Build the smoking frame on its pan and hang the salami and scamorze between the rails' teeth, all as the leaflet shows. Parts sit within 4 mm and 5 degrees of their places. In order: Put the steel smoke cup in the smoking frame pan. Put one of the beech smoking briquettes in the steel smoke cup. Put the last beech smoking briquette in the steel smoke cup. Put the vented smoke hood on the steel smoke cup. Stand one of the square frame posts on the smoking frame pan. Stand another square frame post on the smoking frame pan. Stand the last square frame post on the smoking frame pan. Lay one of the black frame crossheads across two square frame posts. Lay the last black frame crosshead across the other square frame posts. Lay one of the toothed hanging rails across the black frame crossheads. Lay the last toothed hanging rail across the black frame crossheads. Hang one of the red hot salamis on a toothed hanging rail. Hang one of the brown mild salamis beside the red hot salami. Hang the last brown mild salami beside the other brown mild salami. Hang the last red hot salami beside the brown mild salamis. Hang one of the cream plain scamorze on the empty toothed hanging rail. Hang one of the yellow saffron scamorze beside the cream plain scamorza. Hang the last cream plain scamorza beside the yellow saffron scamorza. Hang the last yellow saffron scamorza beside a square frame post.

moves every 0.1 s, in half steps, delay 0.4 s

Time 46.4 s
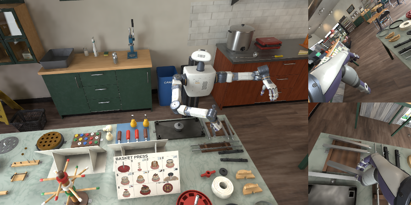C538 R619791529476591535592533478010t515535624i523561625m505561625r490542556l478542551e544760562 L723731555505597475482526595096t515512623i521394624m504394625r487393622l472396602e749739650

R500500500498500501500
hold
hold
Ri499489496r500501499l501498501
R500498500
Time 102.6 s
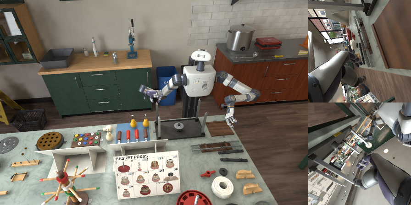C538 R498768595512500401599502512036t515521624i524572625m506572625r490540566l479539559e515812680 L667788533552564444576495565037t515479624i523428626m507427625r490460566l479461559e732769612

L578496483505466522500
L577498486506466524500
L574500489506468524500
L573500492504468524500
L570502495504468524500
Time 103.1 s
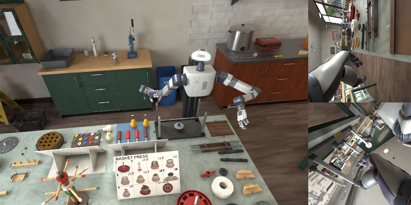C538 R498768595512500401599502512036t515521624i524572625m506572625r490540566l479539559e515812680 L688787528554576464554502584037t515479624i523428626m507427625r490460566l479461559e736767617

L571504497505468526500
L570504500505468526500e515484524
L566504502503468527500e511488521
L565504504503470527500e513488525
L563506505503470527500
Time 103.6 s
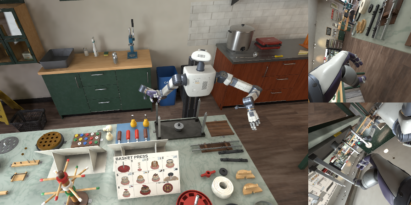C538 R498768595512500401599502512036t515521624i524572625m506572625r490540566l479539559e515812680 L705788526544588481527507596037t515479624i523428626m507427625r490460566l479461559e739765622

L564506507503470527500
L562508508503470527500
L563508509503470527500
L562508508503470527500
L558508507502474523500
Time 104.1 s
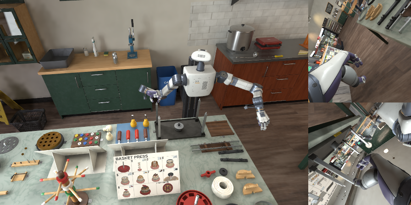C538 R498768595512500401599502512036t515521624i524572625m506572625r490540566l479539559e515812680 L721789528526596494500507600037t515479624i523428626m507427625r490460566l479461559e742762628

L546506506500478520500
L533504505501486513500
L516502502501492506500
L504500500
hold
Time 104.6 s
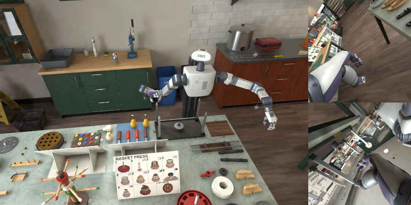C538 R498768595512500401599502512036t515521624i524572625m506572625r490540566l479539559e515812680 L735791530505600499475502597037t515479624i523428626m507427625r490460566l479461559e744761632

hold
R500496500e500494500 L500496500e500492500
R500482500e500480500 L500482500e500480500
R500466500e500464500 L500466500e500464500
R500456500e500456500 L498456501e500456500
R500462500e502460499 L498462501e500460500
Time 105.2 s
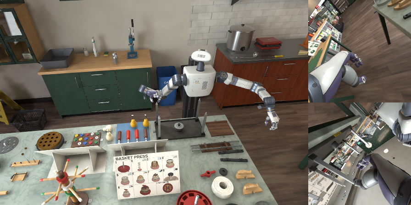C538 R498768595512500401599502512036t515521624i524572625m506572625r490540566l479539559e515812680 L737792530500600500470500596037t515479624i523428626m507427625r490460566l479461559e744761634

R500476500e502474499 L500474500e500474500
hold
hold
hold
R500498500 B500496495
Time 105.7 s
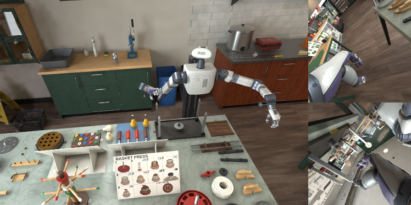C538 R498760594512500401599502512036t515521624i524572625m506572625r490540566l479539559e515804680 L737784530501600500470500596037t515479624i523428626m507427625r490460566l479461559e744753634

B500487482
B500474464
B501462448
B502453438
B504449433
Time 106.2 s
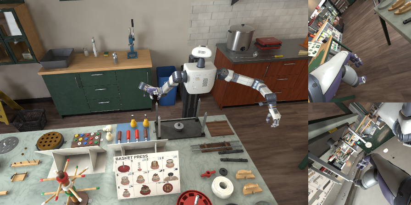C538 R497759595512500401599502512036t515521624i524572625m506572625r490540566l479539559e515803681 L737783530500600500471500596037t515479624i523428626m507427625r490460566l479461559e744752633

B507450434
B509457441
B509466452
B506478467
R506496499500500500500 B503491485
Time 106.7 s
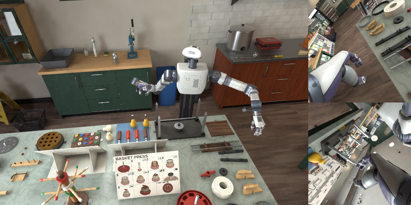C538 R465759615493500400600502493036t515521624i524572625m506572625r490540566l479539559e499803696 L688783506500600500489500599037t515479624i523428626m507427625r490460566l479461559e715752606

hold
hold
hold
R496502502
hold
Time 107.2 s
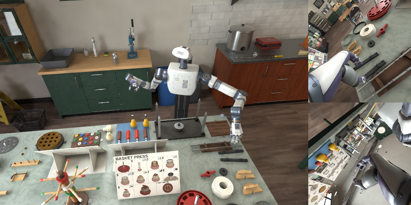C538 R442760632478500402598501478036t515521624i524572625m506572625r490540566l479539559e488803707 L645783490501600500505500600037t515479624i523428626m507427625r490460566l479461559e688752585

hold
hold
L502508490
L501518478
L501532458
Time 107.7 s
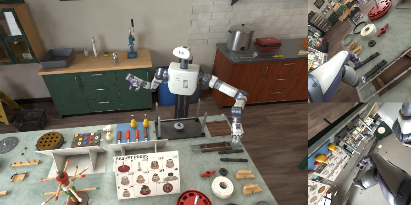C538 R443759632478500402598501478036t515521624i524572625m506572625r490540566l479539559e489803706 L647783490501600500504500600037t515479624i523428626m507427625r490460566l479461559e688752585

L504544444
L505554432
L505558426
L504560424
L505558428
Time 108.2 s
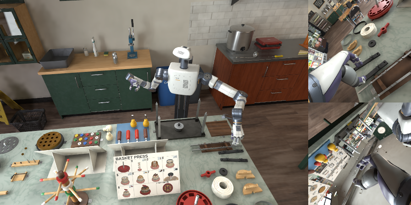C538 R443759632478500402598502478036t515521624i524572625m506572625r490540566l479539559e489803706 L647786486500600500504500600037t515479624i523428626m507427625r490460566l479461559e686754583

L505554447
L502548471
L501530488
hold
hold
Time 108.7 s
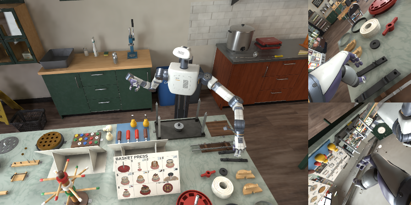C538 R443759632478500402598502478036t515521624i524572625m506572625r490540566l479539559e489803706 L648800469500600500505500600037t515479624i523428626m507427625r490460566l479461559e673760572

hold
hold
Le504492498
Le508482499
Le512472497
L499500498500502500500e510470498
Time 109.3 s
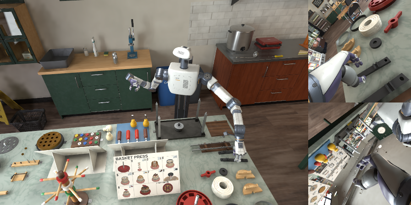C538 R443759632478500402598502478036t515521624i524572625m506572625r490540566l479539559e489803706 L649806465500600500504500600037t515479624i523428626m507427625r490460566l479461559e669762569

Le509468496
hold
hold
hold
L501520502
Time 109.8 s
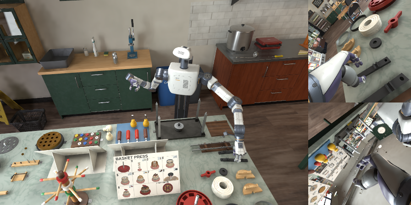C538 R443759632478500402598502478036t515521624i524572625m506572625r490540566l479539559e489803706 L649806465501600500505500600037t515479624i523428626m507427625r490460566l479461559e671758569

L502540504
L502548504501498502500
L501538502
L500522500
hold
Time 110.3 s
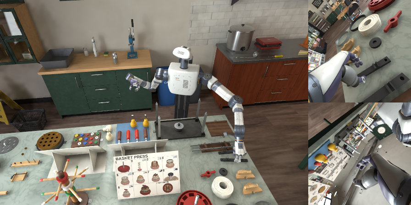C538 R443759632478500402598502478036t515521624i524572625m506572625r490540566l479539559e489803706 L649808465501600500505500600037t515479624i523428626m507427625r490460566l479461559e671755569

hold
hold
Lt500488500i500513500m499512500
hold
Lt500488500i500508499m500511500
Lt500499500i500503499
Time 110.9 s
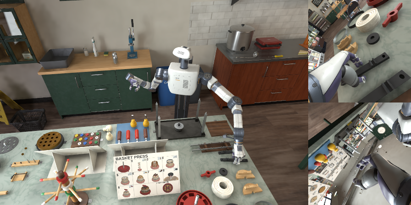C538 R443759632478500402598502478036t515521624i524572625m506572625r490540566l479539559e489803706 L649815465500600500504500600036t515479624i523428626m507427625r490460566l479461559e671758569

Lt501492497i499507498m500504498r500500499l500500499
Lt502482493i498512496m499508495r500500497l500500497
Lt503475490i498513495m499510494l501500497
Lt503475490i498513495m499510495r500500497
Lt503474490i498514495m500511495r500500497l501499498
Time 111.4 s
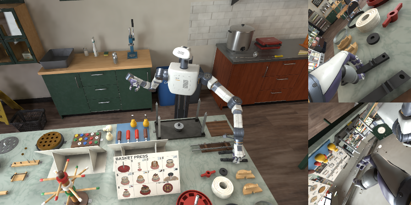C538 R443759632478500402598502478036t515521624i524572625m506572625r490540566l479539559e489803706 L649814465500600500504500600017t515470625i524438626m507438626r490460566l479461559e671758569

Ll501499498
Lr500500497l500500498
Ll500500498
L498484501500502500500r500499497l500500498
L495456504
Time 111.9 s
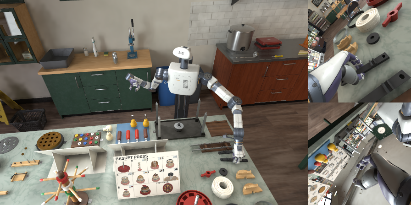C538 R443759632478500402598502478036t515521624i524572625m506572625r490540566l479539559e489803706 L649815465500600500504500600014t515469624i524440625m506439625r490460562l479461556e671758569

L480432513497508503500t503475490r500499498l500499498e525472511
L459428531495516509500
L438438547492524517500
L421450559491528519500r499499499l500499499
L412456563490532522500
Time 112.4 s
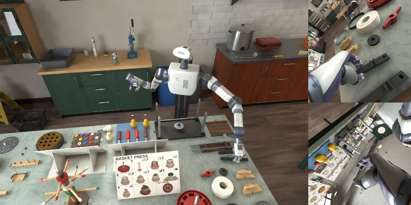C538 R443759631478500402598502478036t515521624i524572625m506572625r490540566l479539559e489803706 L648810466500600500505500600014t515469624i524440625m507439625r490459558l479460552e671757570

L409458566491534524500
L408456564491536524500
L408456564491536524500
L405456561493536523500e513496514
L406454559492536521500
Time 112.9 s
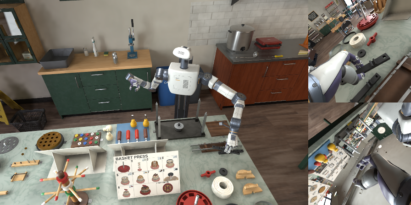C538 R443759631478500402598502478036t515521624i524572625m506572625r490540566l479539559e489803706 L631796478485599494526510596014t515469624i524440625m507439625r490458556l478458551e681754577

L403454558494536520500
L402454556494536520500
L401454554495538519500
L404452551495538518500
L404452549495538518500
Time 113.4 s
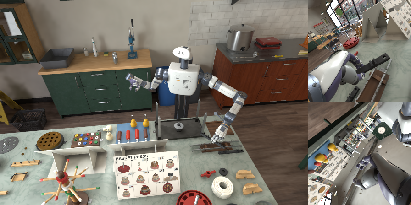C538 R443759632478500402598502478036t515521624i524572625m506572625r490540566l479539559e489803706 L608786493466594494550523583014t515469624i524440625m507439625r490458556l478458551e685753582

L401452548496538517500e461514465
L401452548497538514500
L400450546495536509500
L398450547495534504500
L396450548496530500500
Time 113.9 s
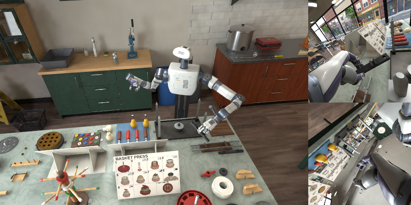C538 R443759631478500402598502478036t515521624i524572625m506572625r490540566l479539559e489803706 L584774506452588503569536563014t515469624i524440625m507439625r490458556l478458551e680757577

L396452548493526494500
L396452548492524491500e427468447
L397452549491520484500
L395452550489518481500
L394452551488516477500
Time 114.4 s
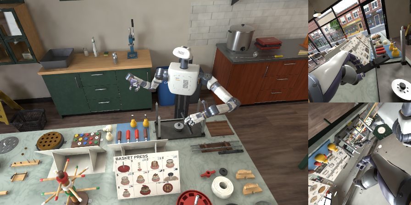C538 R443759631478500402598502478036t515521624i524572625m506572625r490540566l479539559e489803706 L559762518451586514582541540014t515469624i524440625m507439625r490458556l478458551e666759566

L391452550488514473500
L391452550486510469500
L392454552486510467500
L394456553485510470500e374408492
L398456551485508470500t504476491i498513496m498511495r500499500
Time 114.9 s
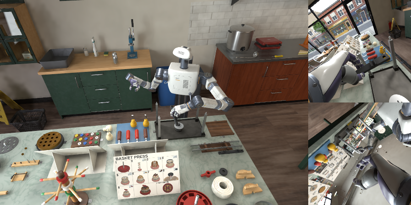C538 R443759631478500402598502478036t515521624i524572625m506572625r490540566l479539559e489803706 L534751530467593513593530523014t515469624i524440625m507439625r490458556l478458551e645748554

L414472542487506475500
L438498532492506482500
L467516514495504489500
L489512505
Lt503477492m500510496
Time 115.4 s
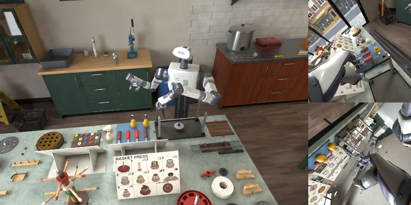C538 R443759631478500402598502478036t515521624i524572625m506572625r490540566l479539559e489803706 L509741541494600503599506513014t515469624i524439626m506439625r490458556l478458551e615728549

L501500502
hold
hold
Lt503479492i497512496m500509496
Ll501502502
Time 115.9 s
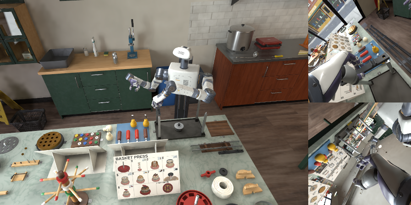C538 R443759631478500402598502478036t515521624i524572625m506572625r490540566l479539559e489803706 L503743544501600500599499510014t516469624i524439626m506439625r490457556l478458551e603723551

hold
Ll501502502
Ll501502502
Ll502502502
Lt502479493
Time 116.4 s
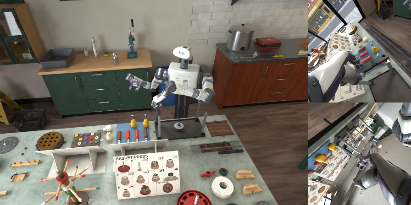C538 R443759631478500402598502478036t515521624i524572625m506572625r490540566l479539559e489803706 L503743544500600500599500510014t516469624i523439626m506439625r490457556l478460552e603723551

hold
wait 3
L500502500502502505500
L501504497506502508500
L501508497505502507500
L501508497
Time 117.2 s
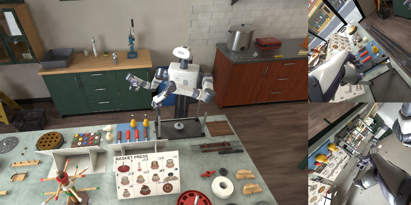C538 R443759632478500402598502478036t515521624i524572625m506572625r490540566l479539559e489803706 L503743544500600500599500510014t516469624i523439626m507439625r490457557l480462554e604723551

L500508500
L501508502
L501510502
L500510500
L500510500501500502500
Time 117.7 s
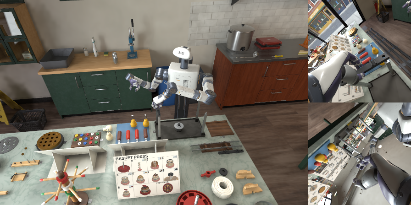C538 R443759631478500402598502478036t515521624i524572625m506572625r490540566l479539559e489803706 L503745544497600503600503509014t516469624i523439626m507439625r490457557l480462554e605726551

L500508500
hold
hold
hold
L500506500
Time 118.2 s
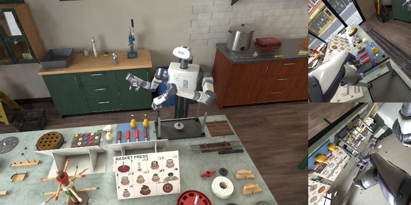C538 R443759631478500402598502478036t515521624i524572625m506572625r490540566l479539559e489803706 L503747544496600503600504509014t516469624i523439626m507439625r490457557l480462554e605728550

L500514500
L500518500
L500516500
L500512500
hold
hold
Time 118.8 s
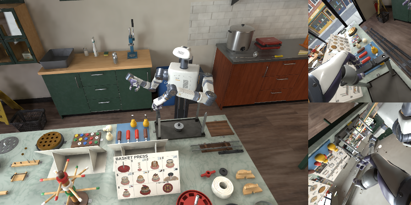C538 R443759632478500402598502478036t515521624i524572625m506572625r490540566l479539559e489803706 L503749544496600503600504509014t516469624i523439626m507439625r490457557l480462554e606729550

Lt502484495i499509497m500507497l500500501
Lt501495499i500503499m500502499l500500501
Lt500501500i500499500m500499500l501500500
Lt500503500i499497500m500497500l501500500
Lt500505500i499495500m500495500
Lt500511500i500487499m500489500r500501502l500499503
Lt500508500i500490499r500502506l500500503
Lr500501505
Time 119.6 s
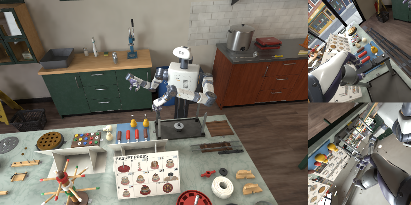C538 R443759632478500402598502478036t515521624i524572625m506572625r490540566l479539559e489803706 L503751544496600503600504509017t516470624i524438626m507438625r490457557l479462554e606731550

Lt499500500i500499500r500500502l500500501
Li501501500r500500502l500499501
hold
Lr500500502l500499501
L500498500r500500502l500500501
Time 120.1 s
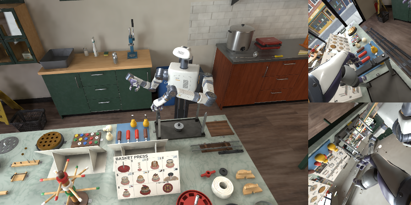C538 R443759632478500402598502478036t515521624i524572625m506572625r490540566l479539559e489803706 L503751544496600503600504509039t516480624i523426625m507427625r490459561l479462557e606731550

L502486499l500500501
L505472498l501500501
L519456494497494499500r500501501
L536450488497486497500e526460500
L565452478493476494500r500501501e554458498
L587464470492468492500e572460499
L601478462492462492500
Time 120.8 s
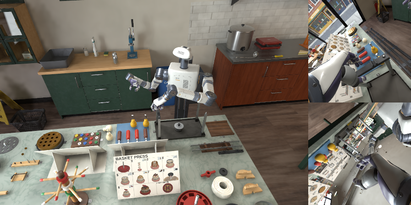C538 R443759632478500402598502478036t515521624i524572625m506572625r490540566l479539559e489803706 L503749544496600503600504509038t515479624i524427625m507426625r490459565l478462559e606729550

L606490458493460494500
L603500455494460496500
L602506453496458495500
L601510451497458497500
L601514451497460497500e577496516
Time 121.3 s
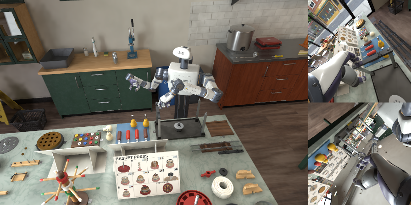C538 R443759632478500402598502478036t515521624i524572625m506572625r490540566l479539559e489803706 L519739538500600498596501529038t515479624i524427625m507426625r490460566l479461559e620721550

L601518451497460497500
L598518450496460495500
L598522450497460497500
L600526449497460497500
L603532451497460499500
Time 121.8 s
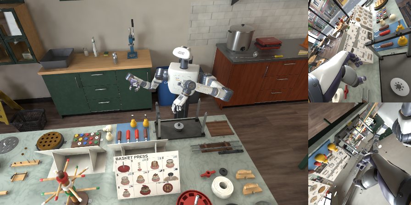C538 R443759632478500402598502478036t515521624i524572625m506572625r490540566l479539559e488803706 L545741527504600494580501560038t515479624i524427625m507426625r490460566l479461559e640721552

L603536451497464499500
L601542451498466501500e561520530
L599546452498468501500e558518532
L598550455498470501500
L598554455500472500500
